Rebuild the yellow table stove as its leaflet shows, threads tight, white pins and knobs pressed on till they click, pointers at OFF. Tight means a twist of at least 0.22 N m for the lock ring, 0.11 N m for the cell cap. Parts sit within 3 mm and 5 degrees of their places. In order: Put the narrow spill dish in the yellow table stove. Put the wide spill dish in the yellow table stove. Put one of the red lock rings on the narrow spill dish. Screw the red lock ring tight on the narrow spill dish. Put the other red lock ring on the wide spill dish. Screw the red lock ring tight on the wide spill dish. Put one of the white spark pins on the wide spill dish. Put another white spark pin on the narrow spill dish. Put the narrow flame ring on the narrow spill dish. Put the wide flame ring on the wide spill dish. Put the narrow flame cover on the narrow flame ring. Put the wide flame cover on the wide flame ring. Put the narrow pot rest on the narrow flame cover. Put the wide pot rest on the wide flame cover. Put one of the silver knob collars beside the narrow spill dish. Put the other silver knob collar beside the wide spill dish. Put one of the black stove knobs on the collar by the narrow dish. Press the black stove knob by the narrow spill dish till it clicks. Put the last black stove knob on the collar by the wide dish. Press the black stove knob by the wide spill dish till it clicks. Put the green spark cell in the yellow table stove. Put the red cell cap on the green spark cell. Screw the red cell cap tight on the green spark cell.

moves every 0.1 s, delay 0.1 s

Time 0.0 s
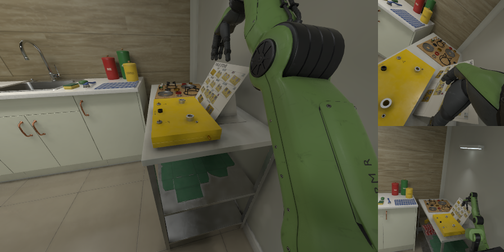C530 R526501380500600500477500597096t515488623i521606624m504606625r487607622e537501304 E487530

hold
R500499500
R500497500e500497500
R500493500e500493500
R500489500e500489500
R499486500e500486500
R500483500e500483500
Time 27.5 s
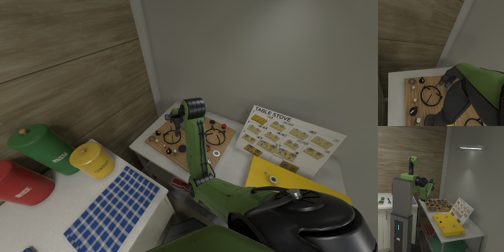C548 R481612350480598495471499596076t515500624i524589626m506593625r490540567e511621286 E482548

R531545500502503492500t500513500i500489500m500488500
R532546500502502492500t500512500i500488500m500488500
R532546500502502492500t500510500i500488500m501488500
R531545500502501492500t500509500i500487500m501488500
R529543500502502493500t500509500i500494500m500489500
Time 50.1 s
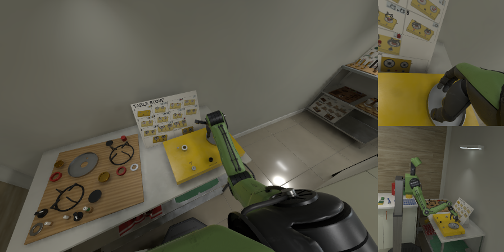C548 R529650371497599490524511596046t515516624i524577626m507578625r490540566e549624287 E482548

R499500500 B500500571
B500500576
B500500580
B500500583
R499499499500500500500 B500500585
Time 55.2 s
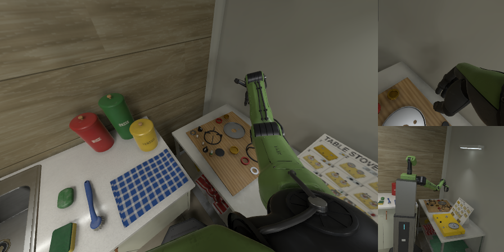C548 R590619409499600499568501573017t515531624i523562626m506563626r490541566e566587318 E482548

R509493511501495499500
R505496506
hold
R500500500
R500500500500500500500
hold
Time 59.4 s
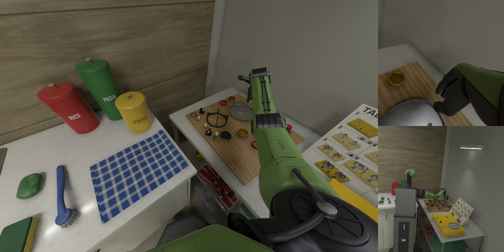C548 R593616413500600500564500577017t515531624i523562626m506563626r490541566e566579321 E482548

R499509501500499500500
R498517502
R498521502500498500500
R499520502
R499517501500499500500
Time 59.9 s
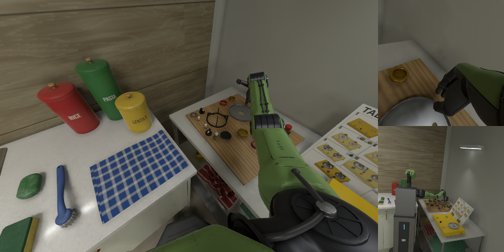C548 R592623414500600500563500578017t515531624i523562626m506563626r490541566e565580321 E482548

R499514500500499500500
R499511500
R500509500500499500500
R500505500
hold
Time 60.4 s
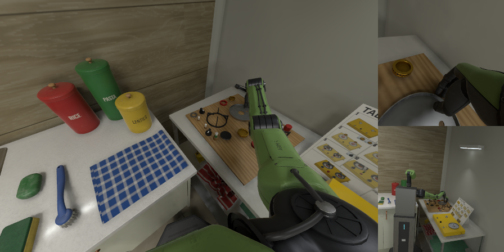C548 R592629414500600500562500579017t515531624i523562626m506563626r490541566e564581321 E482548

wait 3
Rt500504500i500495499m500495499
Rt500505500i500494499m500494499
Ri500494500
Rt500505500i500496500m500495500
Rt500505500i500496500m500496500
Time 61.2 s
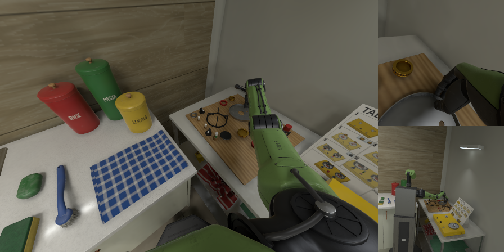C548 R592629414500600500562500579007t515535624i523557625m506558625r490541566e564581322 E482548

Rt500505500i500496500m500498500
Rt500505500i500499500m500501500
Rt500504500i500499500m500499500
Rt501513495i498493497m499493497r500500499
Rt503525487i497486494m499486493r500500497
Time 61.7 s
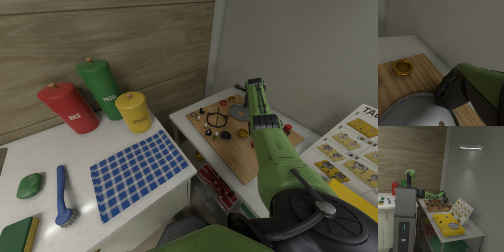C548 R592629414500600500562500579000t515541625i524555626m506556626r490541566e564581322 E482548

Rt505533480i496481491m498482490
Rr500500497
Rt505531482r500500497
R500500500i499481491m497484491
Rr500500497
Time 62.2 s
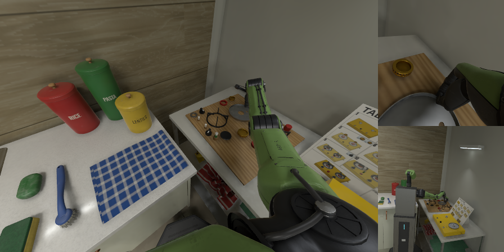C548 R592629414500600500562500579000t514543623i519553625m508553624r490541562e564581322 E482548

Rr500497497
hold
hold
hold
Rm499485492
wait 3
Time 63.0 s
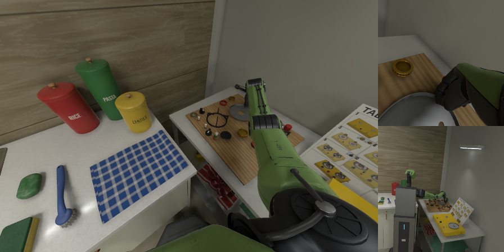C548 R592629414500600500562500579000t515543623i524552625m506553625r490538558e564581321 E482548

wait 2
R499494500503499497500
R497488500506498495500
R493482501510496493500
R489478501512493492500
R487481501512492492500
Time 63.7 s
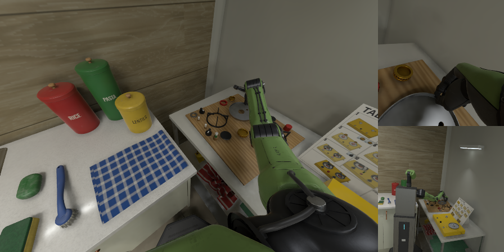C548 R591624414508599510558487581000t515543623i524552625m506553625r490538558e566588317 E482548

R489485500510493494500
R490488500508494495500
R490487500508494495500
R490488499508493495500
R490488499509493496500
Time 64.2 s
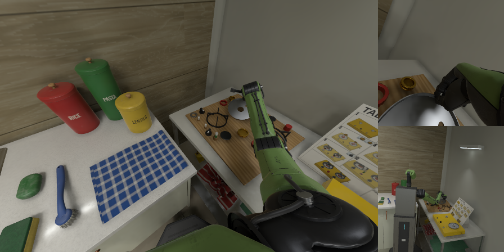C548 R586616415516595529545467583000t515543623i524552625m506553625r490538558e571597309 E482548

R489489498509494496500
R489489497509494496500
R490489496508493496500
R490489496509493496500
R489490495509493497500
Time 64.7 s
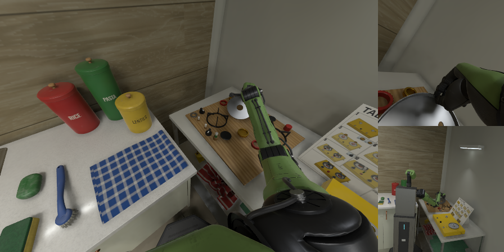C548 R582611414518588543533453582000t515543623i524552625m506553625r490538558e575602303 E482548

R489491494509493497500
R490491494509493498500
R490492494508492498500
R490493494508492498500
R491493494508492498500
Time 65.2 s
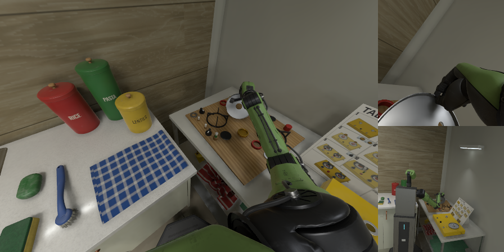C548 R576605412515578560519438576000t515543623i524552625m506553625r490538558e582604295 E482548

R494496495505495499500
hold
hold
hold
hold
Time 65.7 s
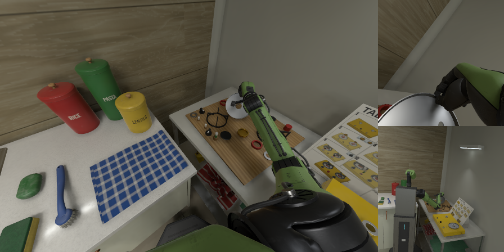C548 R575603410512574566513433573000t515543623i524552625m506553625r490538558e585604292 E482548

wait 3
R499499499
R499495499e500495500
R499489499e500489500
R499482500e500483500
R499477500e500479501
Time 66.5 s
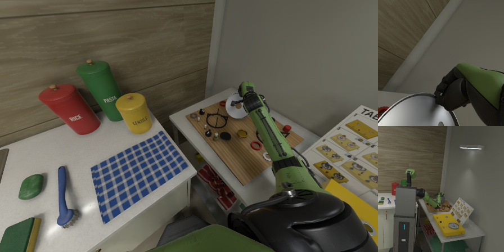C548 R574603410512574566513433573000t515543623i524552625m506553625r490538558e585605292 E482548

R499473499e500477501
R499474499e500477500
R500475500e500477500
R500477500e500477500
R500476500e500477500
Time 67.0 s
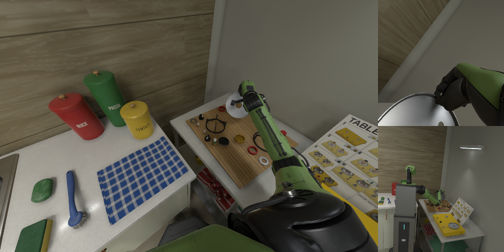C548 R574602410512574566514433573000t515543623i524552625m506553625r490538558e585605292 E482548

R499476499e500477500
R499477499e500477500
R499476499e500477500
R500475500e500477500
R500475500e500476500
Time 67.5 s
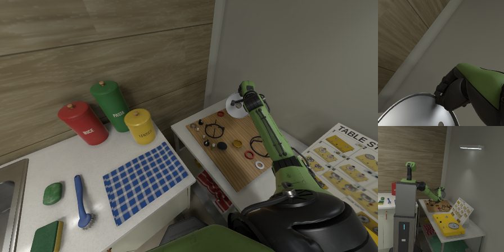C548 R574602410512574566514433573000t515543623i524552625m506553625r490538558e585605292 E482548

R500477500e500477500
R499477499e500477500
R499476499e500477500
R499477500e500477500
R499482500e499478499
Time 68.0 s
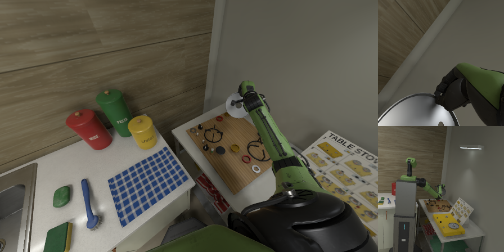C548 R574602410512574566514433573000t515543623i524552625m506553625r490538558e585605292 E482548

R499488500e499485499
Re500493499
hold
hold
R499499499500500500500
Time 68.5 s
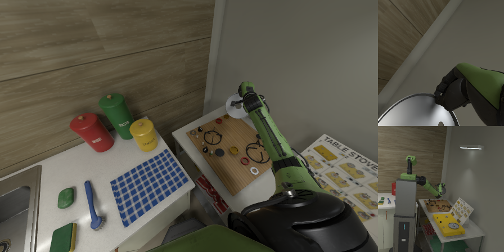C548 R574603410512574566513433573000t515543623i524552625m506553625r490538558e585604292 E482548

hold
hold
R494501495500499500500
R489503491500497500500
R483505486500495500500
R478505482500494500500
